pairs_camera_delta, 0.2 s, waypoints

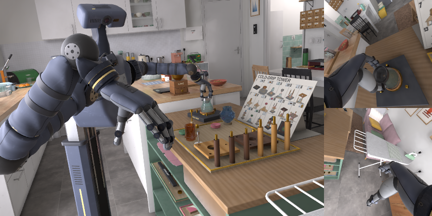R -41 69 557, 9 97 24, 96 -3 -26, 96, tips 15 -12 123, 21 106 124, 4 106 125, -13 107 122, -28 104 102. L 288 -69 1688, 10 97 24, -77 23 -60, 53, tips 15 -10 124, 24 -79 126, 6 -78 126, -10 -43 56, -22 -42 51. Base. Camera 496, -9 -97 -24

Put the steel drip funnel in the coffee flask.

R: position x=+0 y=+0 z=+0 | L: position x=+0 y=-2 z=+0 grip=+6 thumb thumb_x=+0 thumb_y=+3 thumb_z=+0 index index_x=+0 index_y=-4 index_z=-1 middle middle_x=+0 middle_y=-4 middle_z=+0 ring ring_x=+0 ring_y=+0 ring_z=+0 little little_x=+1 little_y=+1 little_z=+1 | base forward=+0 left=+0 turn_left=+0.0
